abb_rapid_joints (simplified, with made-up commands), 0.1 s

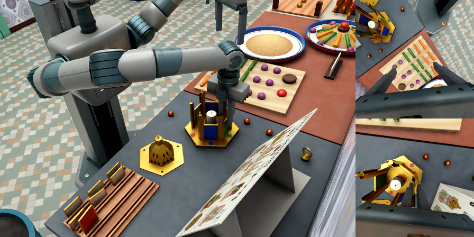R joints 116 -1 -113 67 -57 81 -35, 654 77 75, 0 0 -100, 100 9 0, 14. L joints 151 51 -124 105 -52 98 -64, 482 340 241, 0 0 -100, -94 34 0, 128. Torso joints 487. Base. Camera 1076 -572 794, -53 52 -67, 75 66 -8
T_ROB_R: MoveAbsJ [116.0,-1.0,-112.6,67.0,-56.8,81.1,-34.8], v10, fine, tool0;
T_ROB_R: g_MoveTo 13.8;
T_ROB_L: MoveAbsJ [151.0,51.0,-124.4,105.5,-52.4,97.6,-64.3], v10, fine, tool0;
T_ROB_L: g_MoveTo 128.0;
Set_torso [487.0];
Set_base [0.0,0.0,0.0];

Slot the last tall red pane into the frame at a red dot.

T_ROB_R: MoveAbsJ [116.4,-1.0,-112.3,66.9,-56.6,81.5,-34.9], v20, fine, tool0;
Set_base [-0.1,0.1,0.0];
